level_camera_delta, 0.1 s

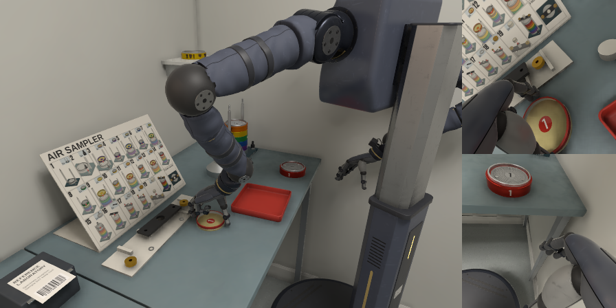R 477 585 1066, -25 93 -28, -59 8 80, 96, tips 15 -12 123, 21 106 124, 4 106 125, -13 107 122, -28 104 102. L -66 552 784, 0 100 0, 90 0 -43, 96, tips 15 10 123, 24 -104 124, 6 -105 126, -10 -40 66, -21 -39 59. Camera 572, 0 40 92, 100 1 0

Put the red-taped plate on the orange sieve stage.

R500500500t500500500i500500500m500500500r500500500 L500503500500500500500t500500501i500500501m500500500r500500500l500500500
